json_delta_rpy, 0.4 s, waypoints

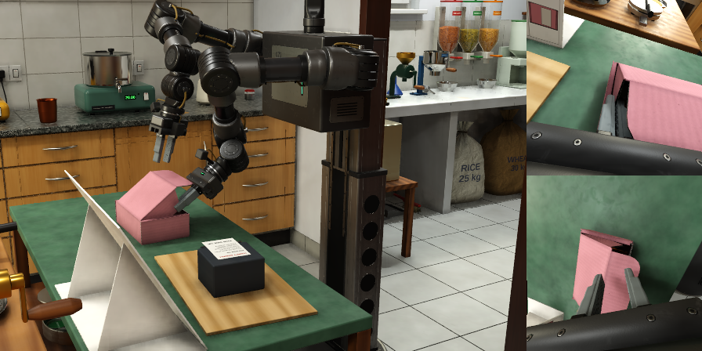R 523 -52 186, 24 -4 -97, -86 -47 -20, 32. L 537 107 88, 82 2 -57, 5 -100 2, 2. Base. Camera 1121 1677 618, -46 -85 -26, -88 47 0

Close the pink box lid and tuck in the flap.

{"right": {"position": {"x": 11.8, "y": 33.8, "z": 0.0}, "rotation": {"roll": 1.0, "pitch": 10.5, "yaw": -15.1}}, "left": {"position": {"x": 0.5, "y": 0.1, "z": -0.6}, "rotation": {"roll": -0.2, "pitch": 0.0, "yaw": 0.0}, "grip": 0.00}, "base": {"forward": 0.0, "left": 0.0, "turn_left": -0.1}}
